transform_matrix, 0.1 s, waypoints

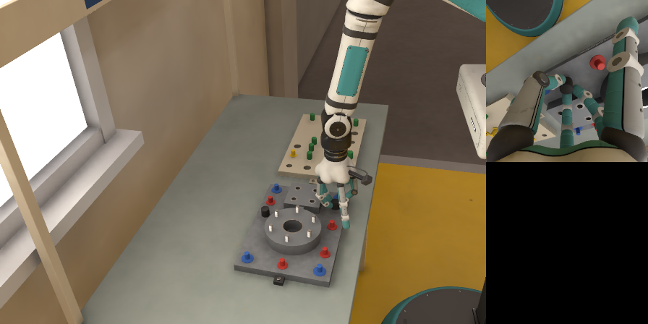R 463 70 55, -1 0 -100, 100 0 -1, 18, tips 0 -18 147, 101 -32 139, 10 13 147, -10 14 147, -94 -30 143. Base. Camera 439 1168 942, 20 -80 -56, -98 -19 -8
matrix: 0.002 1.000 -0.011 0.463 1.000 -0.001 0.003 0.070 0.003 -0.011 -1.000 0.055; gripper: 0.018; thumb: 0.000 -0.018 0.147; index: 0.101 -0.032 0.139; middle: 0.010 0.013 0.147; ring: -0.010 0.014 0.147; little: -0.094 -0.030 0.143
base: 0.000 0.000 0.000

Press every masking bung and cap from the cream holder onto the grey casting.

matrix: -0.008 1.000 -0.001 0.464 1.000 0.008 0.000 0.070 0.000 -0.001 -1.000 0.048; gripper: 0.002; thumb: 0.000 0.001 0.137; index: 0.103 -0.033 0.138; middle: -0.001 0.000 0.137; ring: 0.000 -0.001 0.137; little: -0.095 -0.031 0.142
